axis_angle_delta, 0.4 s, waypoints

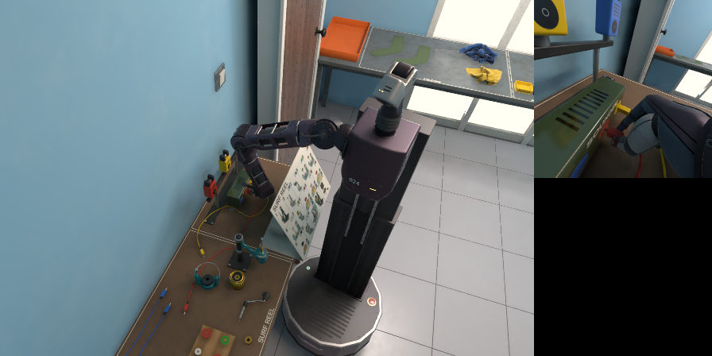R 32 -480 38, 11 -44 -89, -97 -24 0, 2, tips 12 28 104, 14 46 106, 6 38 53, -8 36 47, -18 35 43. Base. Camera 963 136 1373, -58 -33 -74, -52 85 2

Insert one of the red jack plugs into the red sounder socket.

rotation: -0.71 -0.04 -0.70 0.2; gripper: 0.6; thumb: 0.0 -0.4 0.0; index: 0.1 0.4 0.1; middle: 0.0 0.0 -0.1; ring: 0.0 0.0 0.0; little: 0.0 0.0 0.0
base: 0.0 0.0 0.0
